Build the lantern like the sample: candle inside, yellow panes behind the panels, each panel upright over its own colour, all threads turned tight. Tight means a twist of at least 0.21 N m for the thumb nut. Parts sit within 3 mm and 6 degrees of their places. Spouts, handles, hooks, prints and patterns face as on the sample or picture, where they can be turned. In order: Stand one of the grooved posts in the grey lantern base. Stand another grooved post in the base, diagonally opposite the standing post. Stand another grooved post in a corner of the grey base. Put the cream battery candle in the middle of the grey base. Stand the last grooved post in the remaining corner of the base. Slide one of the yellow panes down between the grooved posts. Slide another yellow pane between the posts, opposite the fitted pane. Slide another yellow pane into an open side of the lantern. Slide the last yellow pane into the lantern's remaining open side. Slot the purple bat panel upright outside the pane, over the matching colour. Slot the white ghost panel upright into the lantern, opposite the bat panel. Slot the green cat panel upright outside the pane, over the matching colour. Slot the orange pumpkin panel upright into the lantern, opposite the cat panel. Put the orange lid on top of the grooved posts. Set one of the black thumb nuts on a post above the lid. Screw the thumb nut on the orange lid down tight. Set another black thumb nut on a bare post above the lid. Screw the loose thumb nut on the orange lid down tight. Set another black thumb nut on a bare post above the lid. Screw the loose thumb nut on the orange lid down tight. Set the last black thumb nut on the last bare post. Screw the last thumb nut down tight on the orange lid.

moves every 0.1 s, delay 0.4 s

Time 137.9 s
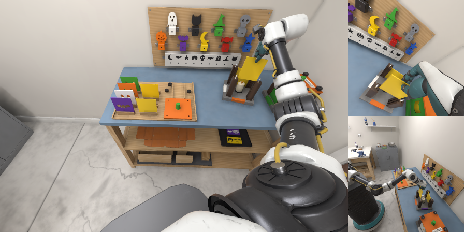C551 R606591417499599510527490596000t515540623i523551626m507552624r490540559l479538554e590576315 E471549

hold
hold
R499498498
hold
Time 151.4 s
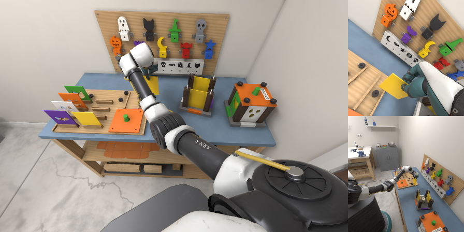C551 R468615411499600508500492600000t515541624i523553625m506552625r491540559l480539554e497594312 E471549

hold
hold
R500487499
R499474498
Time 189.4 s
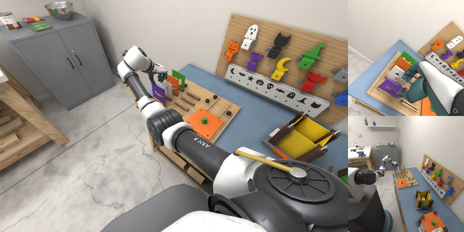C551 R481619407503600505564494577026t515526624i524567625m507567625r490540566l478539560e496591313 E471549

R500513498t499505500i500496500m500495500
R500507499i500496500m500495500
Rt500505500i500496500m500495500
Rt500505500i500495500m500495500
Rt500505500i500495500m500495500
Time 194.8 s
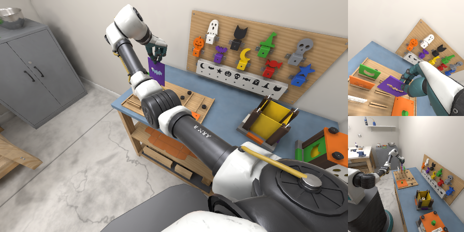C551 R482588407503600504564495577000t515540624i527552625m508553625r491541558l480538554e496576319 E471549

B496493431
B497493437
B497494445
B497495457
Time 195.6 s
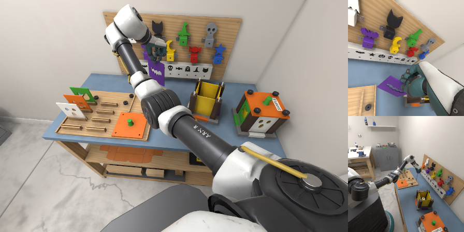C551 R481588407503600504564495577000t515540624i527552625m508553625r491541558l480538554e494576319 E471549

hold
hold
hold
hold
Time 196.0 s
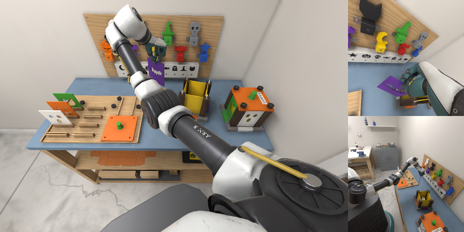C551 R481588407503600504564495577000t515540624i527552625m508553625r491541558l480538554e493576319 E471549

hold
hold
R500487498500499500500
R502477498500498500500
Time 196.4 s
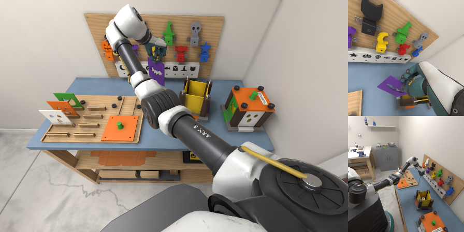C551 R481588407503600504564495577000t515540624i527552625m508553625r491541558l480538554e493576319 E471549

R509476496500492500500
R517484495500486500500
R522491494500482500500
R522495494500482500500
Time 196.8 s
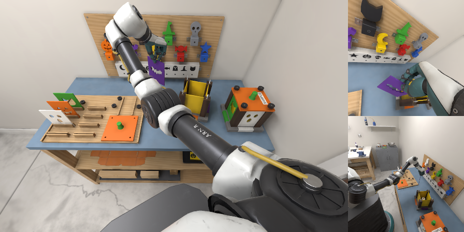C551 R482584407503600504563495578000t515540624i527552625m508553625r491541558l480538554e493574320 E471549

R522497494500481500500
R522497494500481500500
R522498494500481500500
R522498494500481500500
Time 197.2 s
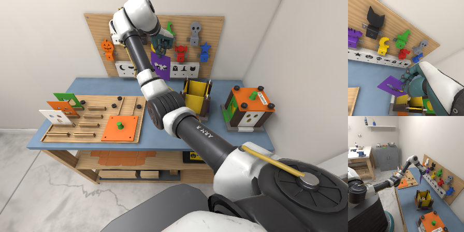C551 R490580405502600505544495590000t515540624i527552625m508553625r491541558l480538554e498581320 E471549

R522497494500481500500
R522497494500481500500
R522497494500481500500
R522497494500481500500
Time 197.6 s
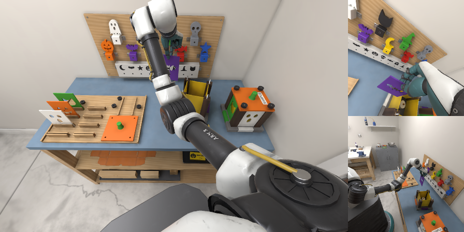C551 R499580403500600505517495598000t515540624i527552625m508553625r491541558l480538554e508588322 E471549

R522497494500481500500
R521497494500482500500
R522497494500481501500
R522497495500481501500
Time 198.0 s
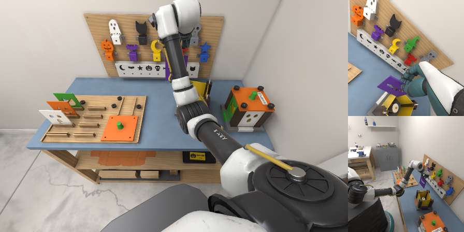C551 R508579401499600505489495599000t515540624i527552625m508553625r491541558l480538554e522592325 E471549

R522498495500481500500
R522497494500481500500
R522497494500481501500
R521497494500481501500
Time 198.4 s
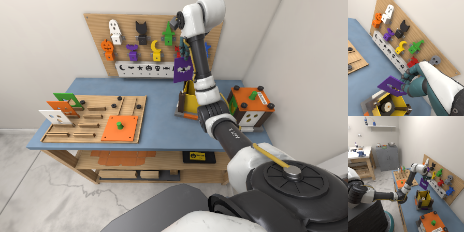C551 R517579400498600504463495593000t515540624i527552625m508553625r491541558l480538554e541592326 E471549

R521498494500481501500
R521497494500481501500
R522497494500481501500
R521497494500481500500
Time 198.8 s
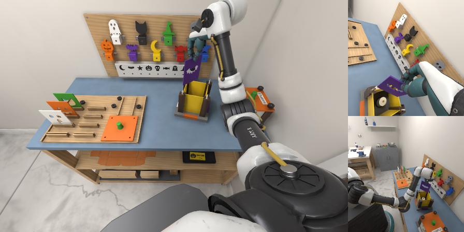C551 R527579398497600504439495579000t515540624i527552625m508553625r491541558l480538554e560589325 E471549

R522497494500481500500
R521497494500481501500
R522498494500481501500
R521501495500482501500
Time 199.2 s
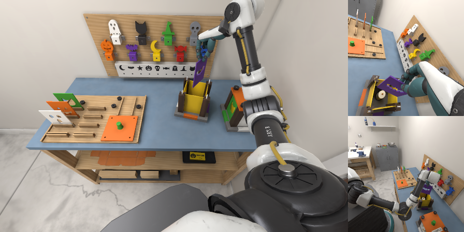C551 R536578396495600503420495559000t515540624i527552625m508553625r491541558l480538554e573582323 E471549

R518506495500485500500
R514512496500487500500
R508515497500492500500
R503514498
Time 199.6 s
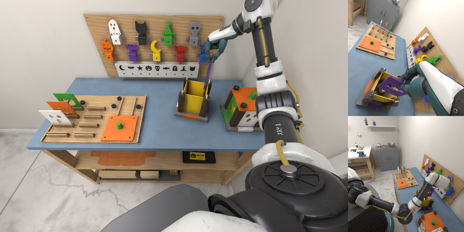C551 R545579394493600501407494536000t515540624i527552625m508553625r491541558l480538554e579576322 E471549

R501511498
R499506498
R499503498
R499501498
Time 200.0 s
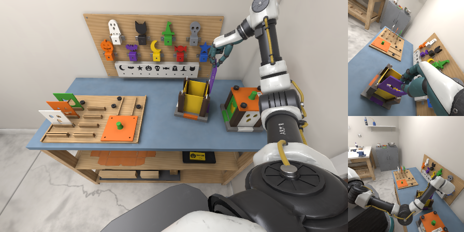C551 R549585393493600500403493524000t515540624i527552625m508553625r491541558l480538554e580576321 E471549

hold
hold
hold
hold
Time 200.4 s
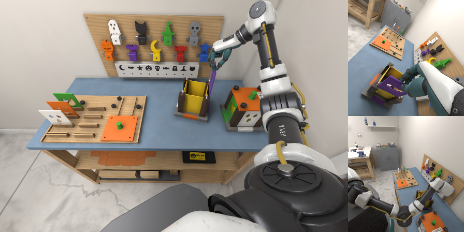C551 R549587393493600500403493524000t515540624i527552625m508553625r491541558l480538554e581577320 E471549

hold
R500498499501501499500
R500498499502503499500
R499498499502504500500
R499498498502504500500
R500498498501503500500
R500498499501503500500
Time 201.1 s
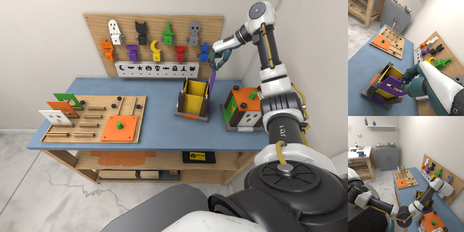C551 R549588394494600502404494526000t515540624i527552625m508553625r491541558l480538554e582578320 E471549

hold
R499498499501501500500
hold
hold
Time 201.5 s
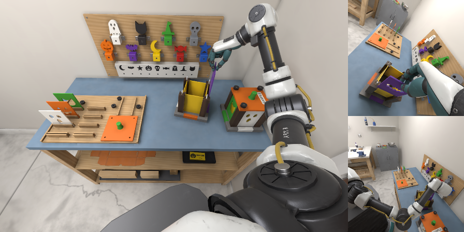C551 R549588394494600504405493530000t515540624i527552625m508553625r491541558l480538554e585578318 E471549

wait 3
R500499498
R500500498500501500500
R500500498
hold
R500499499
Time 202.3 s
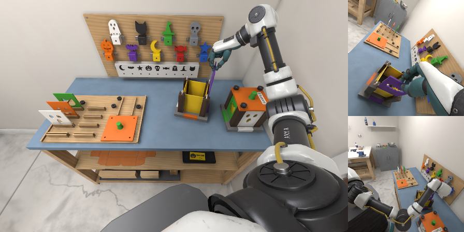C551 R549588394494600504405493531000t515540624i527552625m508553625r491541558l480538554e585578317 E471549

R500500499
R499501498
R499501498
R500500498
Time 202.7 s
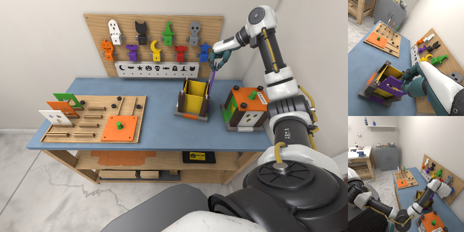C551 R549588394494600504405493532000t515540624i527552625m508553625r491541558l480538554e586578317 E471549

R500500499
R499501498
R499502498
R500501498
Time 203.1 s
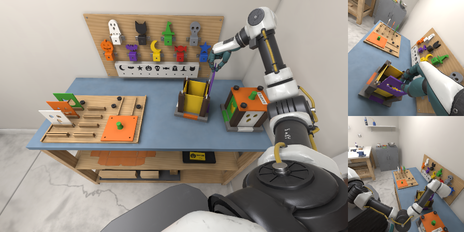C551 R549589394494600504405493532000t515540624i527552625m508553625r491541558l480538554e586578316 E471549

hold
hold
hold
R498507499499500500500
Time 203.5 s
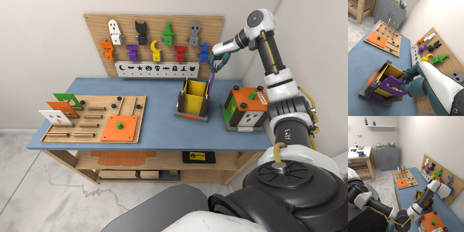C551 R549591394494600504405493532000t515540624i527552625m508553625r491541558l480538554e587578316 E471549

R498517499
R498527499
R500531498
R500535498
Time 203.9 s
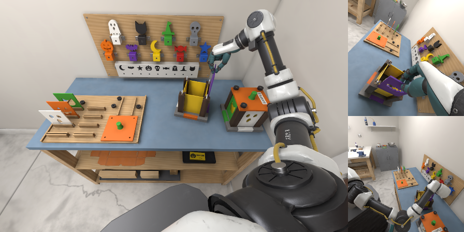C551 R549592394494600504405493532000t515540624i527552625m508553625r491541558l480538554e587579316 E471549

R500537498
R499531498
R499524498
R499515499
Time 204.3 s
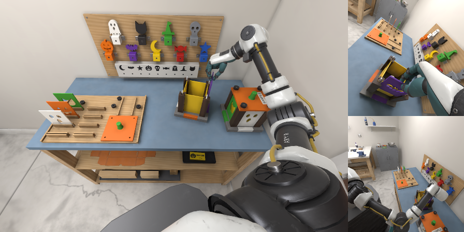C551 R549605394494600503405493532000t515540624i527552625m508553625r491541558l480538554e588583313 E471549

R499510499
R500505499
hold
R499498498
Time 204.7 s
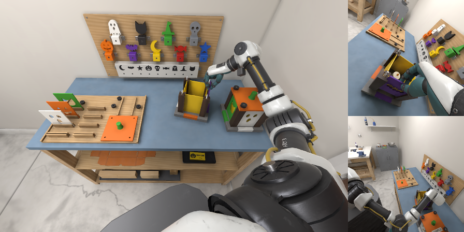C551 R549617394494600503405493532000t515540624i527552625m508553625r491541558l480538554e588587310 E471549

hold
Rt503529486i495489495m497486492l500499500
Rt501510497i498496499m499495498l500500501
Rt500499500i500501500m499501500l500501500
Rt500497500i500503500m499503500l500501500
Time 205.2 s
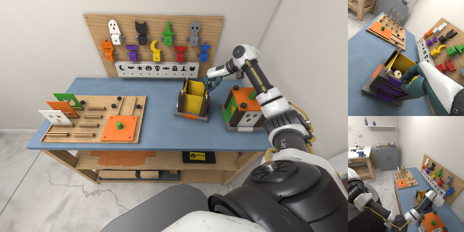C551 R549619394494600503405493532000t515540624i527552625m508553625r491541558l480538554e588587310 E471549

Rt500496500i501506500m500505500
Rt500487499i500514500m501515499r500499504l500500502
Ri498518500m498516499l500500503
Rt500493500i498516501m498515500r499500506l500500503
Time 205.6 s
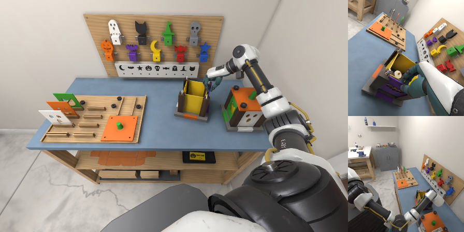C551 R549618394494600503405493532002t515537625i527553625m508555626r491541557l479539554e588587310 E471549

Ri498504501m498503501l500501503
Ri499498501m500497501r500501503l501500502
R500497499i499496500r500500502l501500502
R500490499m500497500r500500502
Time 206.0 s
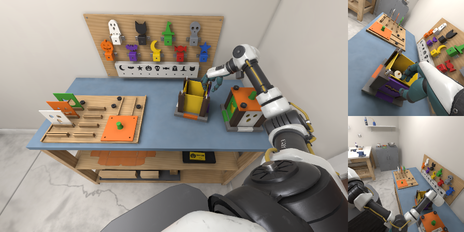C551 R549619394494600503405493532030t515525624i525570624m507571624r491540562l479539557e588587310 E471549

R500482498
R499479498
R499481498
R499488499
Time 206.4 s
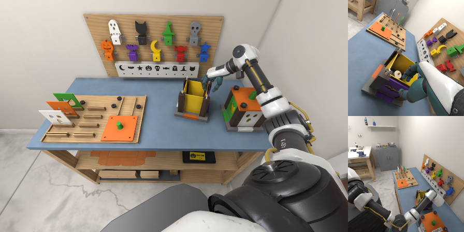C551 R549617394494600503405493532027t516526625i524568625m507568625r490540565l479539559e588587310 E471549

hold
hold
hold
B500500501
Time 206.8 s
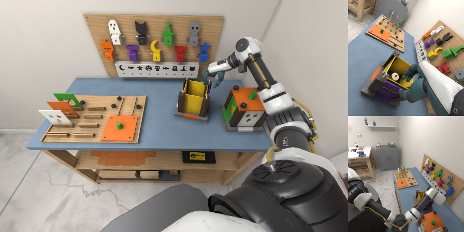C551 R549611394494600503405493532027t516526625i524568625m506567625r490540566l479539560e588585312 E471549

B501502507
B503504518
B505507531
B507510544
B508513555
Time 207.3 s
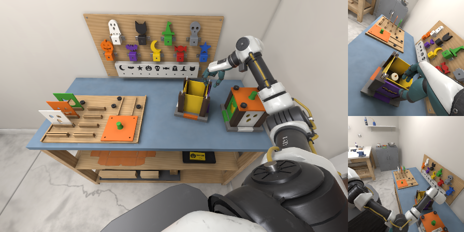C551 R549611394494600503405493532027t516526625i524568625m506567625r490540566l479539560e587585312 E471549

B509515563
B510516569
R500498498 B511517574
B511518578
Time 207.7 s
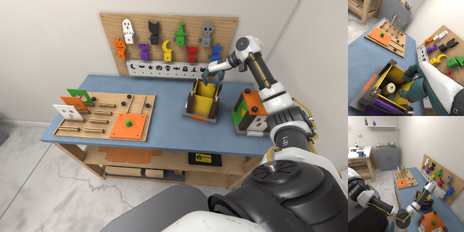C551 R548611394494600503405493532027t516526625i524567625m506567625r490540566l479539560e584585314 E471549

B511518577
B511517574
B510516570
B509514561
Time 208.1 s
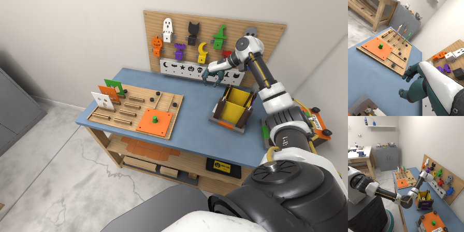C551 R549611394494600503405493532027t516526625i524567625m506567625r490540566l479539560e584585314 E471549

B508512552
B506510541
B504507530
B502504517
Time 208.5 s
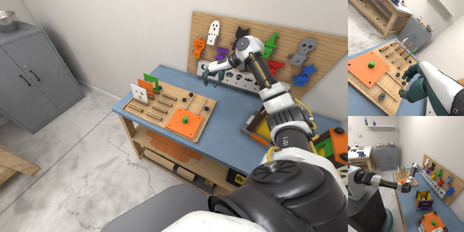C551 R549611394494600503405494532027t516526625i524568625m506567625r490540566l479539560e586584313 E471549

hold
hold
hold
hold
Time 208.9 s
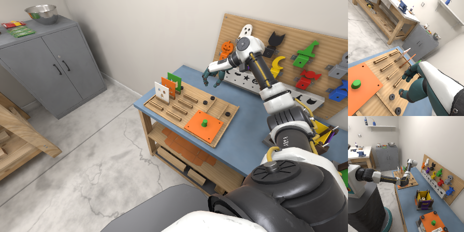C551 R550611394494600503405494532027t516526625i524568625m506567625r490540566l479539560e589584311 E471549

hold
hold
hold
hold
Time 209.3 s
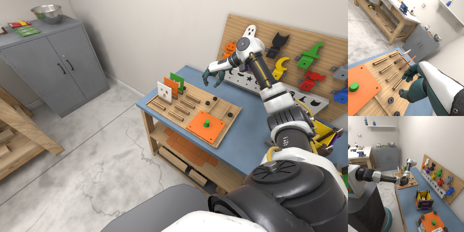C551 R549611394494600503405493532027t516526625i524567625m506567625r490540566l479539560e588585312 E471549

R499487499500501500500
R496477499500503500500
R489478501500509500500
R483487502500515500500
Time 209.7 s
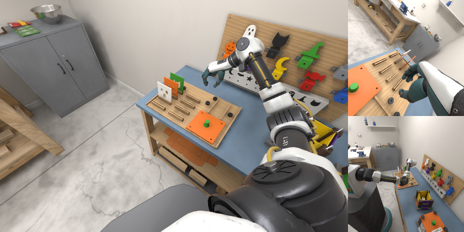C551 R549611394494600503405493532027t516526625i524568625m506567625r490540566l479539560e588585311 E471549

R479495503500519500500
R477500504500520500500
R477502504500520500500
R477502504501520500500
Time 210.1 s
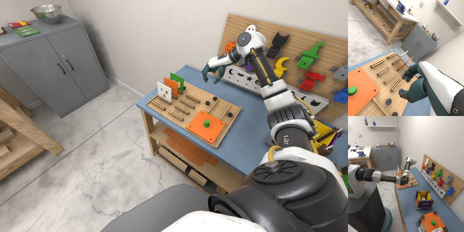C551 R546604395494600503409493540027t516526625i524568625m506567625r490540566l479539560e588584312 E471549

R477502504501520500500
R477502504500520500500
R477502504500519500500
R477502505500520499500
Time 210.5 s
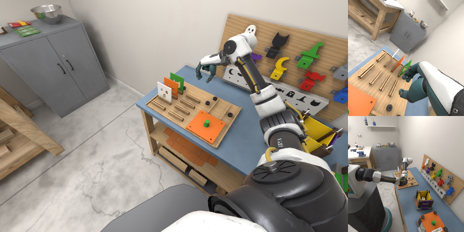C551 R537605397496600505424494564027t516526625i524568625m506567625r490540566l479539560e582592312 E471549

R478502504500520499500
R478501504500520500500
R478502504500520500500
R478502504500520499500
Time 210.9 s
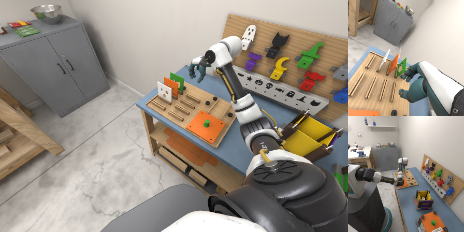C551 R528606399497600506445493583027t516526625i524568625m506567625r490540566l479539560e565603314 E471549

R477502504501520499500
R477502505501520500500
R478502505500520500500
R478501504500520500500
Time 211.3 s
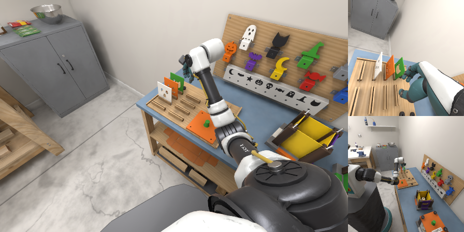C551 R519608401498600506471494596027t516526625i524568625m506567625r490540566l479539560e544608314 E471549

R478501504500519500500
R477502504500520500500
R478502505500520500500
R478502504500520500500
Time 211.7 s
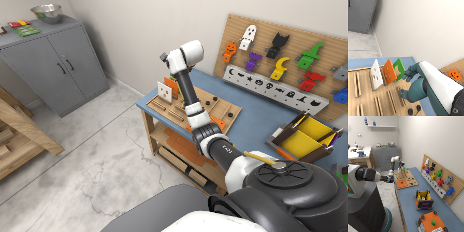C551 R510609404500600506500494600027t516526625i524568625m506567625r490540566l479539560e526608314 E471549

R478502504500519500500
R478502504500519500500
R480502504500518500500
R483504503501515500500
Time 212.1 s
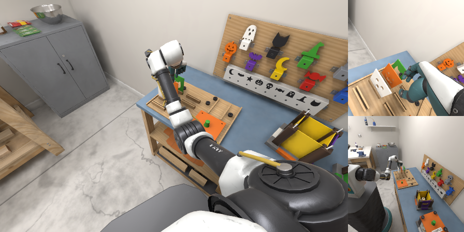C551 R501611406501600506528494596027t516526625i524568625m506567625r490540566l479539560e512603313 E471549

R489508501501510500500
R494511500500506500500
R498509500
R499507499
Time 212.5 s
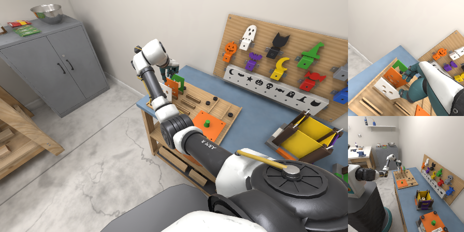C551 R493613408502600505553495585027t516526625i524568625m506567625r490540566l479539560e503595315 E471549

R500505498
R500502498
hold
hold
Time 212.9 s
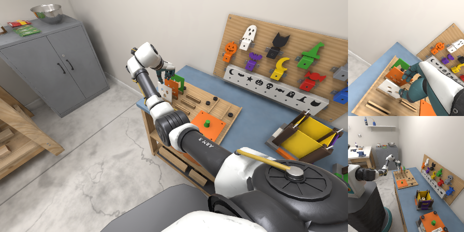C551 R490617409503600505559494580027t516526625i524568625m506567625r490540566l479539560e502594315 E471549

hold
R499506499t499506500i500496501m500495500
R499513498
R499517498t500506500i500495500m500495500
R499514498t500506500i500493500m500495500
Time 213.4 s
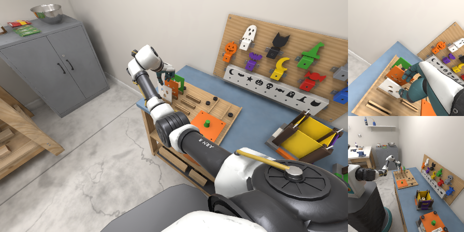C551 R490619409503600505559495580027t516526625i524568625m506567625r490540566l479539560e502595314 E471549

R500507498t500506500i500493500m500495500
R500501498t500506500i500493500m500495500
Rt500506499i500493499m500494499
Rt500506499i500493499m500494499
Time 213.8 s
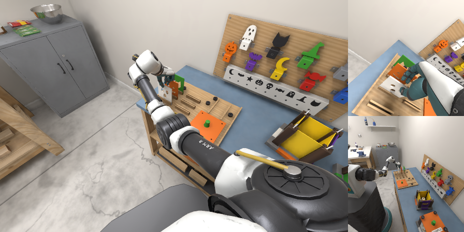C551 R490625409503600505559495580013t515533625i524561626m506561626r490540566l479539560e502597313 E471549

Rt500502499i500498499m500495500
Rt501509497i498496498m500498499
Rt502523490i497490495m499493495r500500498l500501498
Rt504535482i496483492m499487491r500500497l500500497
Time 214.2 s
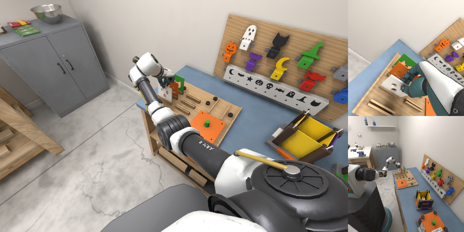C551 R490626409503600505559494580001t515538625i525554626m506555625r490540566l479539560e503597313 E471549

Rt505537480i495481491m499484490r500500497l501500497
Rm497485491r500500497l501500497
Ri491483492r500500497
Ri493482491r500500497l500500498
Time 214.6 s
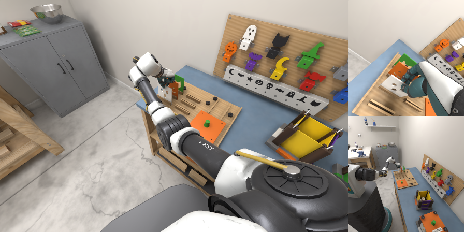C551 R490626409503600505559495580000t516540624i527553625m508553624r490540564l479539558e503597313 E471549

Ri495481491r500500497l500500498
hold
Rr500501498l501499500
Ri493480490
